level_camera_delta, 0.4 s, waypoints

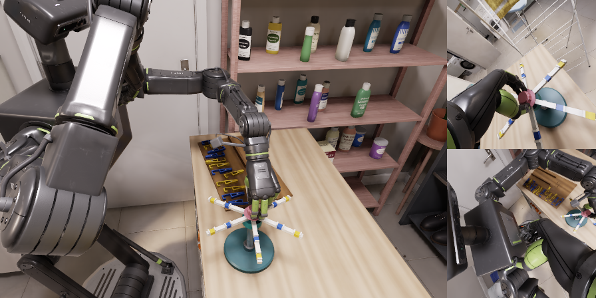R -247 231 541, -82 57 12, 51 60 62, 49, tips 15 15 124, 21 79 125, 4 79 125, -12 80 122, -27 82 110. L 92 572 517, 0 100 1, -21 -1 98, 25, tips 16 -25 124, 24 -65 125, 6 -64 125, -10 -42 56, -22 -42 51. Base. Camera 759, 1 59 81, 100 -2 0

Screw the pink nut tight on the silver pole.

R500500500500500500501t500500500i500500500m500500500r500500500l500500500 L500500500500580500485t500485496i499507498m500509496r500500501l501501500 B500500500
